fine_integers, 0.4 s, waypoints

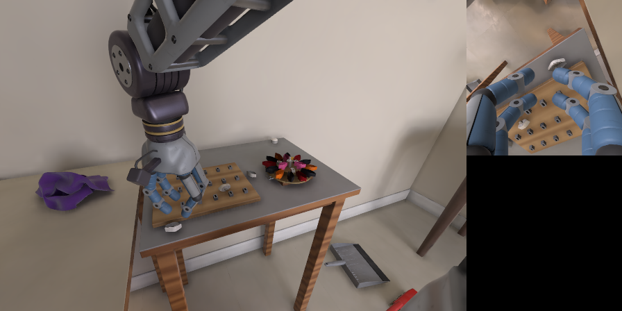R 638 165 83, 5 -2 -100, 52 85 1, 21, tips 19 -19 147, 18 18 146, -18 18 146, -18 -18 147. Base. Head -19 28. Camera 327 160 345, 83 -29 -47, -33 -94 0
63789,16506,8316,8354,29683,-130,2113,1891,-1876,14679,1842,1836,14649,-1842,1804,14645,-1842,-1800,14660,0,0,0,-3341,4886

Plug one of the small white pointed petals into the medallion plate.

62535,18653,4983,1773,31224,61,2139,1892,-1914,14681,1842,1825,14654,-1842,1753,14607,-1842,-1778,14624,-4,1,-2,-3336,4887
